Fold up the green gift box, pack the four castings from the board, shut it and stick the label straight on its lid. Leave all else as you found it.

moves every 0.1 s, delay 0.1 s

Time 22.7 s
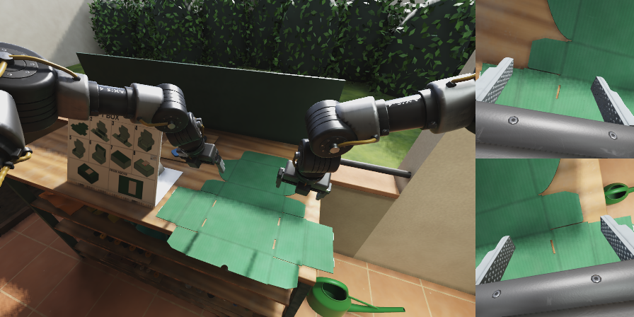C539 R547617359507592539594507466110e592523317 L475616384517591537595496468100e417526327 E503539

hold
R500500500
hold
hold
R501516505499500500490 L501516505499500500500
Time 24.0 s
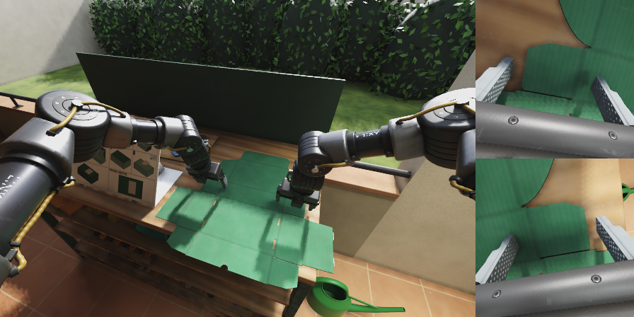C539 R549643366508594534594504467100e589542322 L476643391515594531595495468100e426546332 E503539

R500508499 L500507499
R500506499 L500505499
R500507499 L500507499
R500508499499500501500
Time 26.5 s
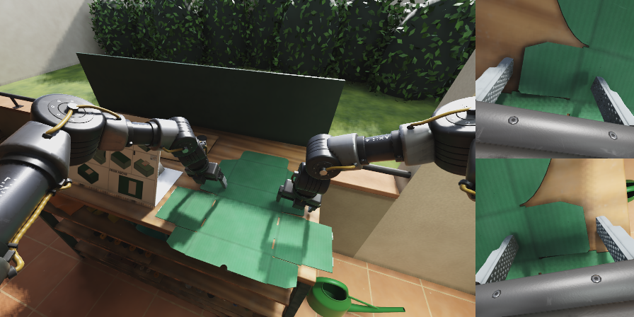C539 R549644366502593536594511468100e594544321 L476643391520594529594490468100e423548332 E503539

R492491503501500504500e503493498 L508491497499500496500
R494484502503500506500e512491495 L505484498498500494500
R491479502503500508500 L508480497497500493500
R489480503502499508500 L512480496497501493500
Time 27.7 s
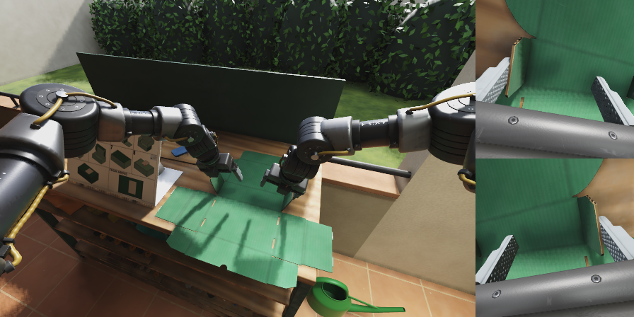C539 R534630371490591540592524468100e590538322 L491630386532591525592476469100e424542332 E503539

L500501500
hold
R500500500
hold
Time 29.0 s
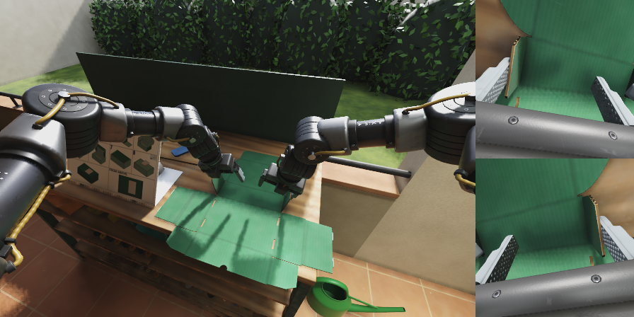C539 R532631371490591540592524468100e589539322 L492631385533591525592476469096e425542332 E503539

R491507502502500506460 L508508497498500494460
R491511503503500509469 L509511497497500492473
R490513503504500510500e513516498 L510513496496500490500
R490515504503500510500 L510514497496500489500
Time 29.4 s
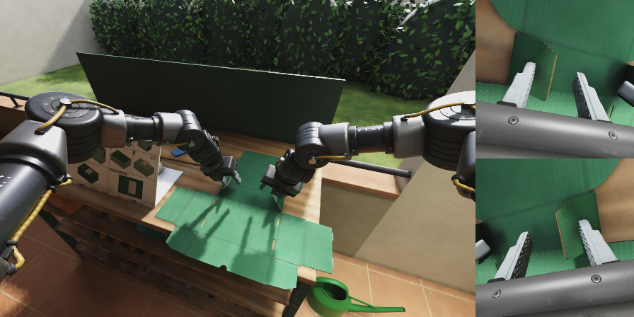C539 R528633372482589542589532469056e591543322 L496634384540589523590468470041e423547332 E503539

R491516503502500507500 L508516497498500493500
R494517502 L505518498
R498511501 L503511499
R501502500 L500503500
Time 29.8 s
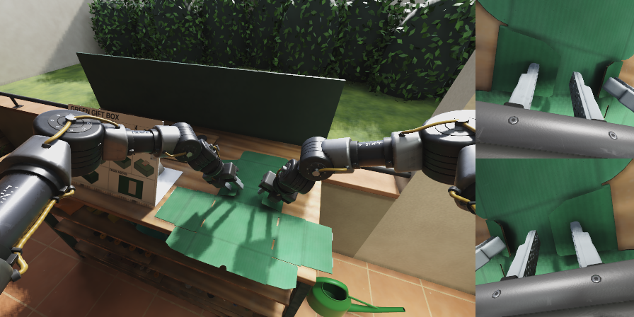C539 R525640374474585545586542470040e594550322 L499640382548585520586458471040e421555332 E503539

R509489497498500495500e501499501 L491489503502500505500e502482500
R518478494496500489495e493471500 L482478506503500511495
R524479492496500487500e490464500 L476478508505500513500
R527487490496500486500e490472500 L473488508505500514500
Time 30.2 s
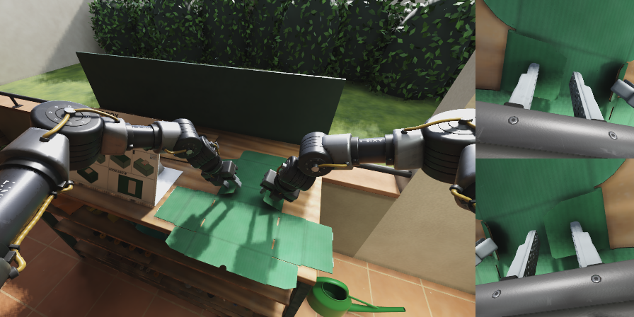C539 R528637372480588543588535469041e593546321 L496636383542588522589465470040e422548332 E503539

R530498489495500485500e492485500 L469498510504500514500
R530501492495500487500e493488500 L472502511504500513500
R520503495497500492500 L482503507503500509500
L493501502
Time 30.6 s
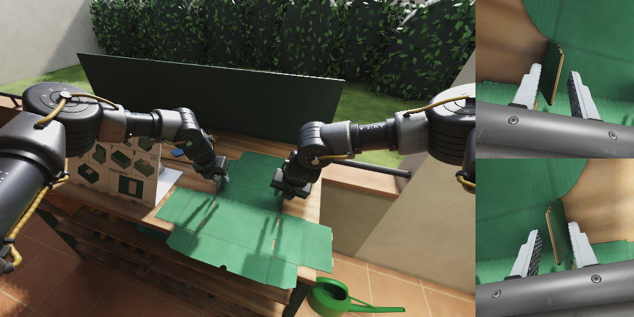C539 R540634368497593537593516468035e590538321 L484634388525593528593484468035e425542332 E503539

R501500498500500499500
R499499499500500499465 L500499500500500500465
L500500500
hold
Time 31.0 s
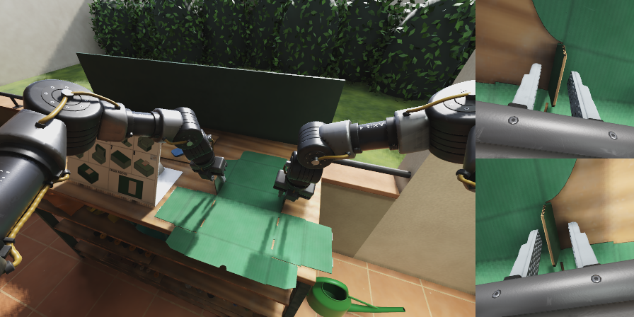C539 R542635368500593536594512468035e589537322 L482634388522593529594488468035e425541332 E503539

hold
hold
hold
R501500500
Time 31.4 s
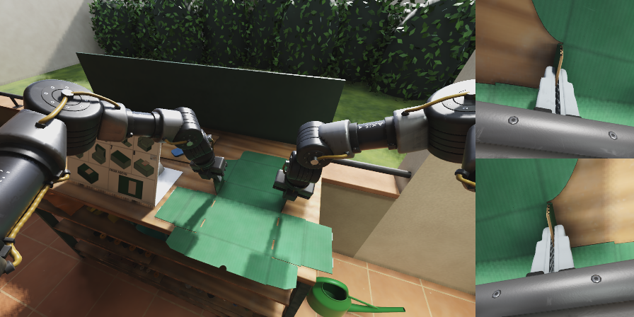C539 R542635368500593536594512468002e589537321 L482635388522593529594488468002e425541332 E503539

R504500503500498500500 L502500499500498500500
R508500507500496500500 L505500498500496500500
R513500511500493500500 L508500497500493500500
R516500514500492500500 L511499496500492500500
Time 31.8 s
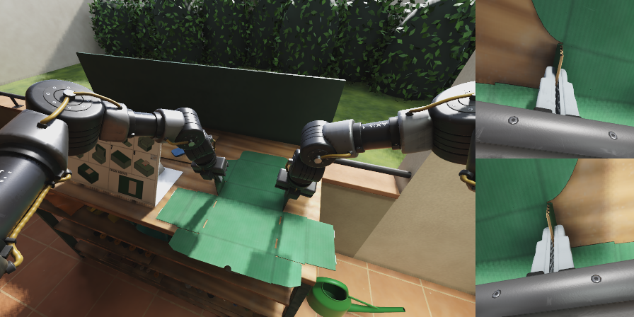C539 R544635370499593536595512472002e591538321 L484635388521593530595488472002e426541332 E503539

R516500515500491500500 L511499496500491500500
R516500515500491500500 L512500495500491500500
R514500513500492500500 L511500495500492500500
R512500511500493500500 L510500495500493500500
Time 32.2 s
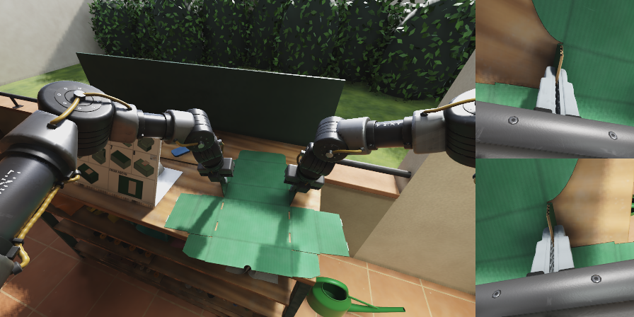C539 R550635376494593536598513485002e597538319 L488635386517593532598487484002e430542332 E503539

R509500508500495500500 L507500497500494500500
R506500506500496500528 L504500498500496500528
hold
hold
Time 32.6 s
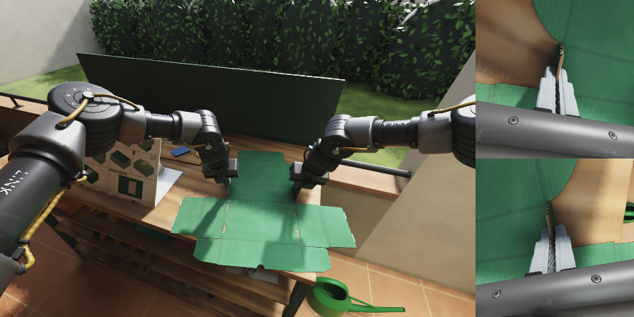C539 R554635379491593535599513492012e599539318 L491635385515593533599488492007e434542332 E503539

hold
L501500499
hold
R500499496 L500499496
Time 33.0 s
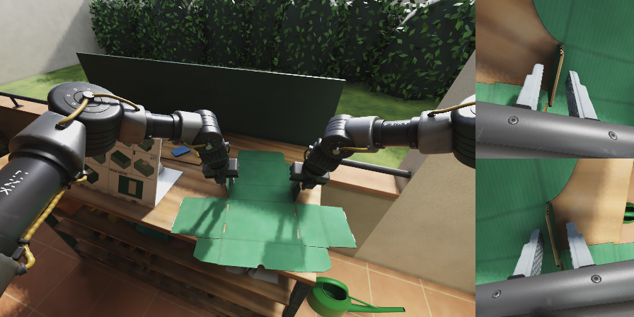C539 R554635379491593535599513492030e599539318 L491635384515593533599487492030e434542332 E503539

R498497478 L498497478
R497495458500500499540 L495494458500500501540
R499496446500500499540e517488490 L492495447500500501540
R502498444500500498540e514489491 L489498445500500502540
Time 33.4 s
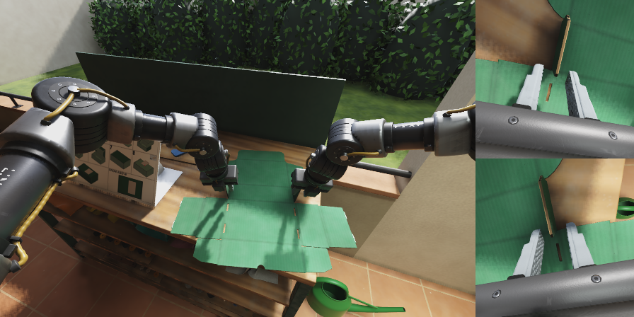C539 R553633368492593535599512492031e603537316 L490633373514593533599488492030e430540332 E503539

R504503444499500498540e511493493 L487503445500500503540
R506506445499500497540 L485506447500500503540
R507506446499500497533 L485506448500500503536
R506505445499500497500e501504500 L485505447500500503500e506495500
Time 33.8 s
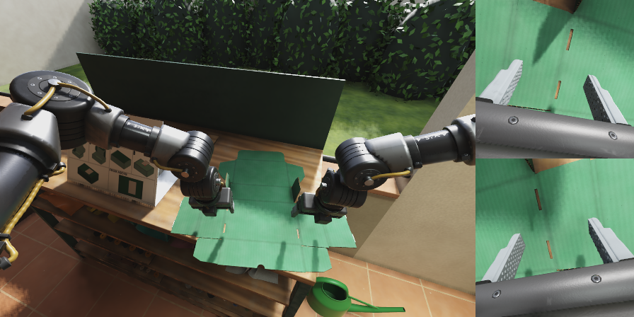C539 R555635345495593535599509492089e608534313 L484634351511593534599491492086e425537331 E503539

R505505445499500497500e497508504 L485505447500500503500e514494500
R505505448499500497500 L486505449499500503500
R504504467 L491504467
L496502488
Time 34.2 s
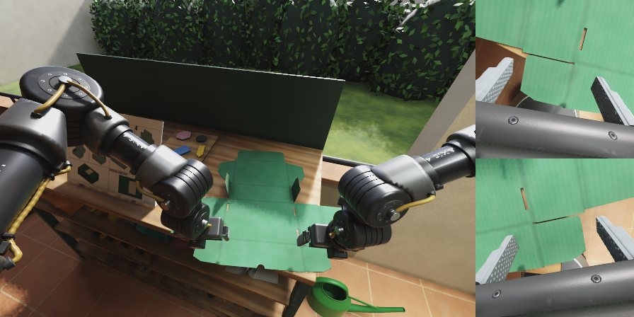C539 R557636324498594535600505492100e607536315 L478636330508594534599495491100e429536331 E503539

R500501499 L499501499500500501500
hold
L500500500
R499506499 L500506499
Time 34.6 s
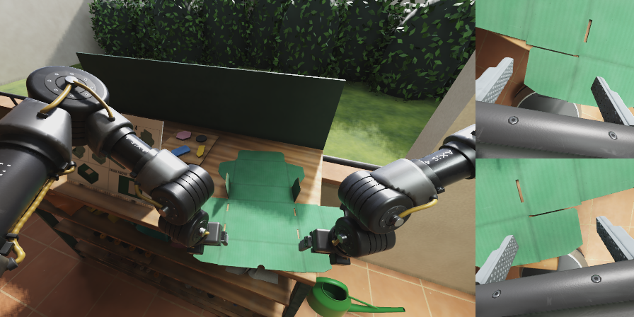C539 R557637322499594534600505492100e606536315 L478637329507594534600495492100e431536331 E503539

R497517498 L499517499
R496522499 L499521500
R497518500 L500517501
R497511500 L502511500
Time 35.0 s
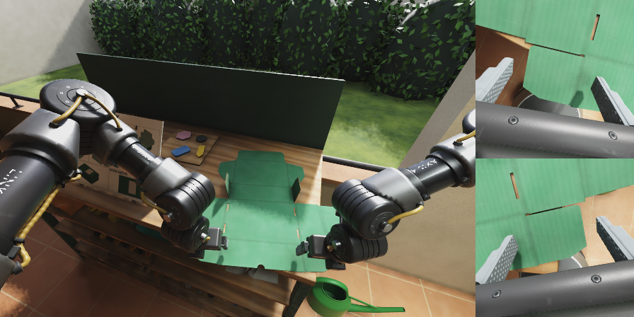C539 R556643322499594534600504491100e605542316 L478643329507594534600496492100e431541332 E503539

R496506499501500500500 L503508498
R494504500 L506504499
R490502501 L510502499
R490501501 L510501499
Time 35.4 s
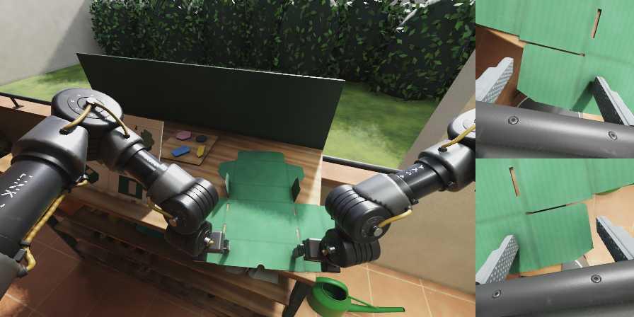C539 R554646322499594535600504491100e602545318 L480646329507594534600496491100e433545333 E503539

hold
R497497500 L503496500
R497489501500500501500 L503489500500500499500
R495482501500500502500 L505482500500500497500
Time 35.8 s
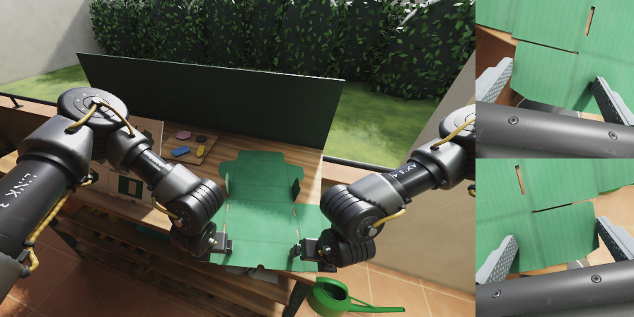C539 R553645322499594534600504491101e599545319 L481645328506594534600496491101e435544333 E503539

R493479500500500504500 L507479499499500495500
R492481500500500505500 L508481499499500495500
R493486500501500505500 L507486499500500496500
R500495500 L500495500500500497500e490495499
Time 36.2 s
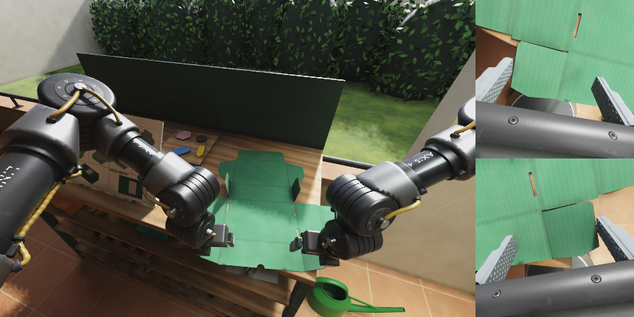C539 R551637322496594535599508491101e601539318 L483637328510594533599492492101e433538332 E503539

R512504499e523506490 L488504501e480504500
R516513499e528515489 L484513502e478513501
R511520499500500501500e519519494 L489519501500500499500e485518501
R501519500e504517500 L499519500
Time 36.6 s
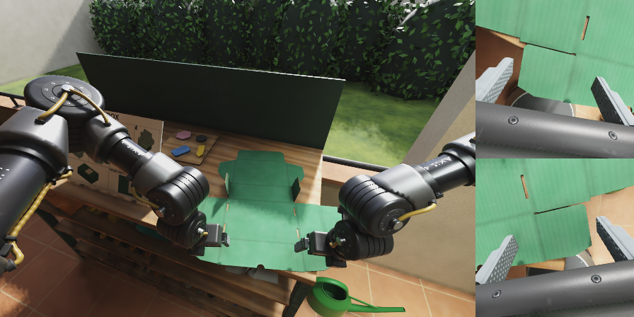C539 R555640322494593535599510491100e608540315 L479640329512594533599490492100e427539332 E503539

R491512500e490510506 L508512499
R488501500500500502500e493504504 L511501499500500498500
R491491500500500504500e507498496 L508491499500500495500
R494484500501500506500e517492490 L506484499500500494500
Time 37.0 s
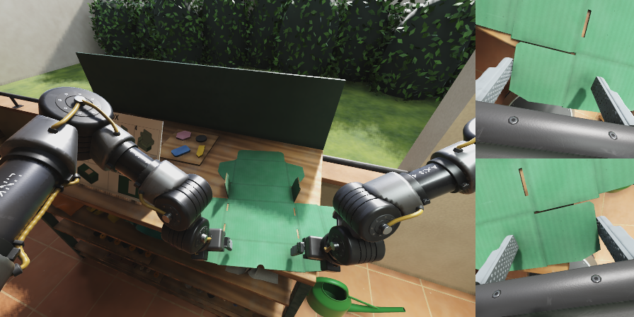C539 R552644322492593535599512491101e607545316 L481643328514593533599488492101e429544332 E503539

R492479500501500508500 L508480498499501492500
R489480501500500508500 L511480498499501492500
R486482502500500507500 L514482499499500493500
R483486501500500505500 L517486499499500495500
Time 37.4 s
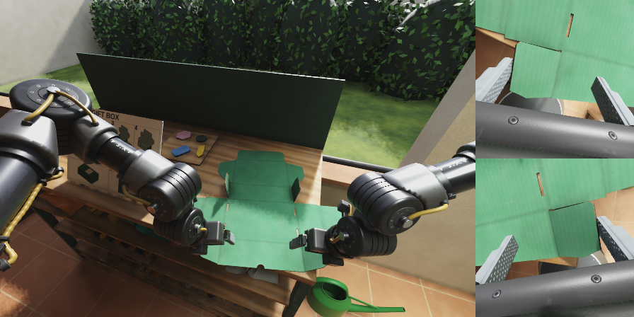C539 R550636323484592536597521491101e613541312 L484636328523592532597479491100e422540331 E503539

R481488502 L520488499
R480491502 L521491498
R479494501 L522494498
R482496501 L517496498
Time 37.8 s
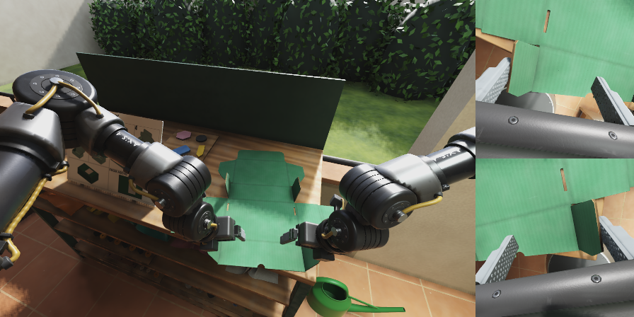C539 R542631323481591536597524491100e608537314 L492631327525591532597476492100e427537331 E503539

L509498499
hold
hold
R500499500 L500500500
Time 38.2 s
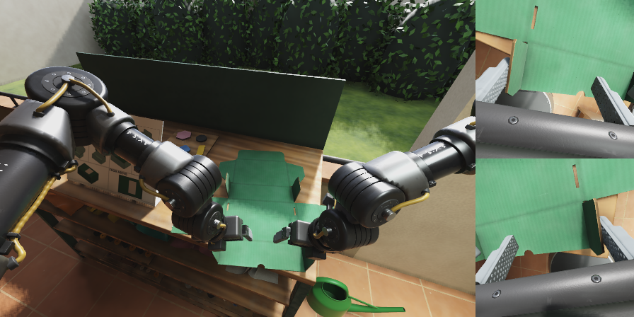C539 R539631323481591536597524491100e602536316 L495631327525591532597476492100e432536331 E503539

R500499500501500500475 L500500500501500500475
R498500500 L501500500
R496501500500500500460 L504501500500500500460
R493502501500500502467 L507502500500500498472
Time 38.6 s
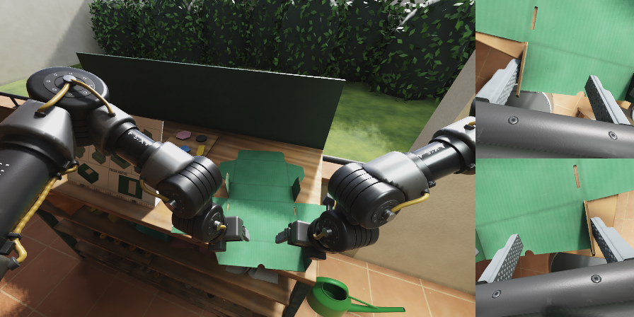C539 R538631323481591536597524491080e602536317 L496631327525591532597476491076e432536331 E503539

R492503501500500504467 L508503499500500496471
R492506501500500506500 L508505499499500494500
R491510500501500508500 L509509499499500492500
R490513501501500510500 L510513499499500490500
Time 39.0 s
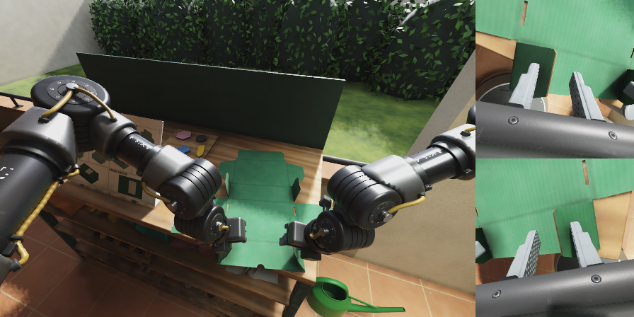C539 R535633324475590536595530491040e603539317 L499632327531590531595470492040e431539332 E503539

R489514501501500511500e527536489 L511515499499500489500
R491516501501500509500e520530490 L509516500499500491500
R493517500e509526495 L506517500
R496513500e502516499 L503513499
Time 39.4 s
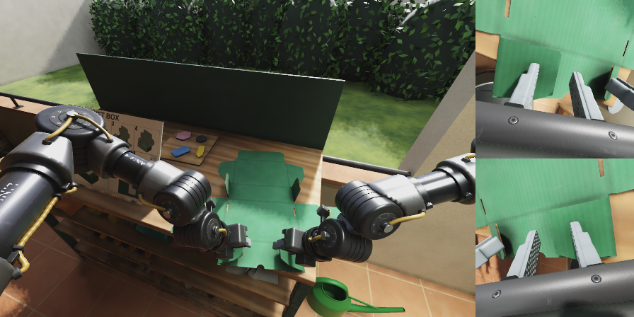C539 R531639324464585538590542492040e612552314 L503639327542585530590458492040e423552332 E503539

R498505500500500500540e499507500 L501505499500500500540
R504489499499499495540e487478508 L496489500501500505540
R511472499498499488540 L488473500501500512540e530447500
R520469499499500483537 L480469502502500517537e534439497
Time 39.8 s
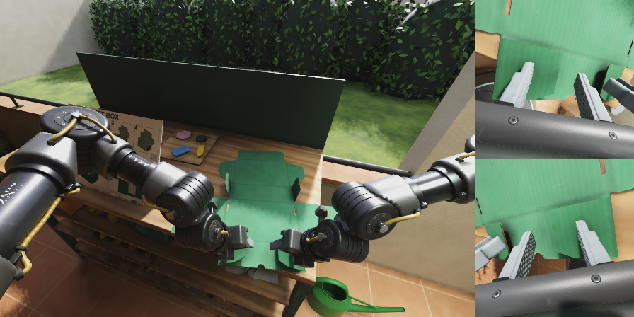C539 R531638324467587537592538492060e610553314 L502638326539587531592462492060e425552332 E503539

R527479497499501481533 L473478502502500519533
R532482498499501481500 L468482504501500520500
R536478502498500481500 L465478508501499519500
R541482510499500486500 L462482516501499513500
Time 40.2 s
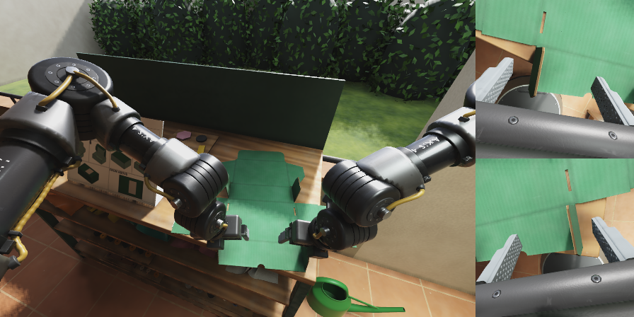C539 R543628323490593535599514492097e598532318 L491628328515593533599487491100e436532331 E503539

R545493519 L459493526
R547502527e557509475 L458502534500500502500
R547506531e555513472 L460506537
R544511531e545517475 L463511538e453513494
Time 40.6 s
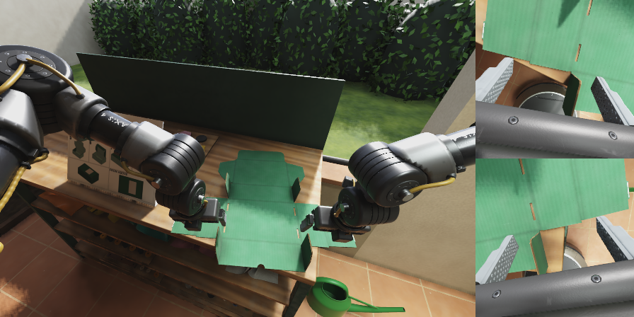C539 R561626332499594535600505491100e610527310 L475626339507594534600495491100e423528329 E503539

R539517531 L467517538e460516494
R536521533 L470521539
R533523533 L472523539
R524517525 L480517528
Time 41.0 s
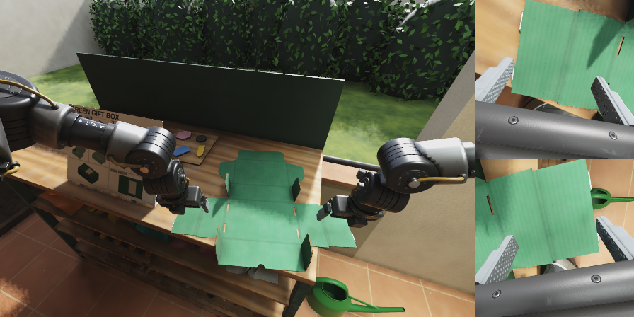C539 R577633345499594534600504491100e626536302 L461633355507594533600496491100e406535327 E503539

R511508511 L491508513
hold
hold
hold
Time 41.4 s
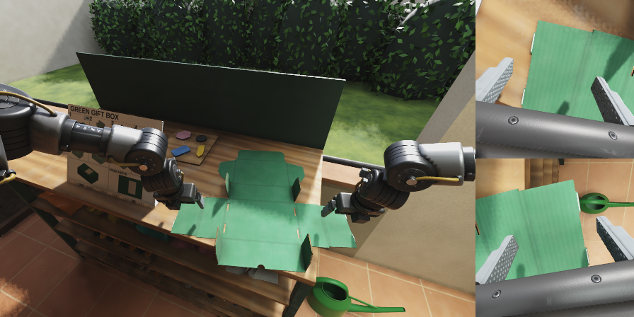C539 R582637350499594535600504491100e629540300 L457637361507594533600496491100e401539326 E503539

hold
hold
R499500501 L501500500
R498500501 L501500500
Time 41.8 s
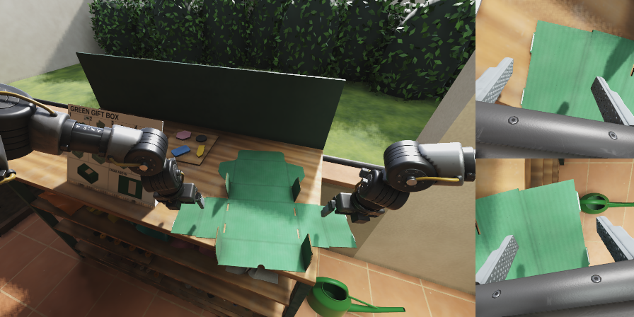C539 R581637349499594535600504491100e629540300 L458637360507594534600496491100e402539326 E503539

hold
hold
hold
R500511501 L501511501
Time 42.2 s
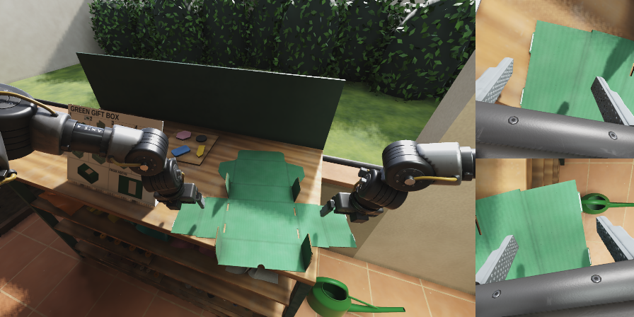C539 R581637350499594535600504491100e628540300 L458637361507594534600496491100e402539326 E503539

R500521501 L502521501
R499522501 L502522501
R498514501 L502514500
R497509500 L502509499
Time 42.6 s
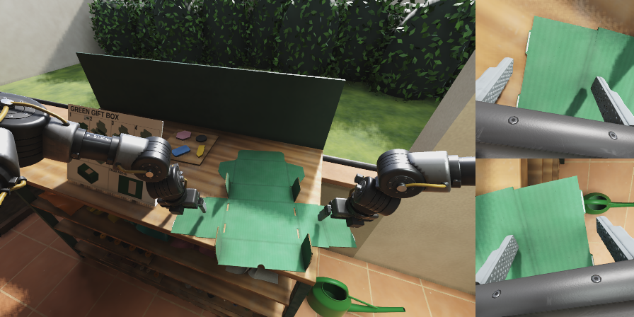C539 R581644350499594535600504491100e627544301 L458644361507594533600496491100e403544327 E503539

R496505499 L504505498
R492503500e497507503 L508503499
R489502501e495508505 L511503499
R492502501e495506505 L511502499
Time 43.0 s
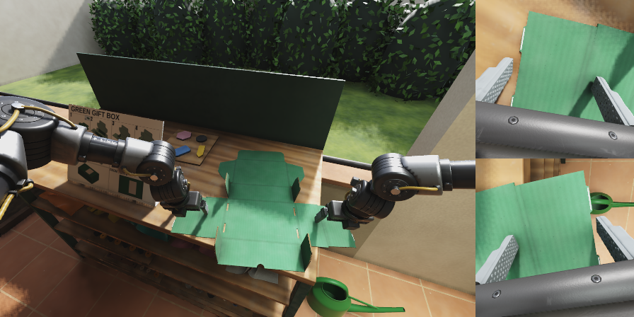C539 R578646351499594535600505491100e627547304 L460646361506594534600497491101e405546328 E503539

R497500501 L507501499
R498494501 L506494500
R497486501500500501500 L506486500500500497500
R494479501500500503500 L507480499500500495500e495486497
